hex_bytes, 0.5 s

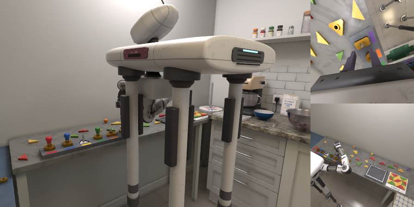R -207 338 1211, -1 100 0, 42 0 -91, 38. Base. Camera 1320, 0 19 98, 100 -2 0

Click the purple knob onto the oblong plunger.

800800800800800800A7E8476F4800
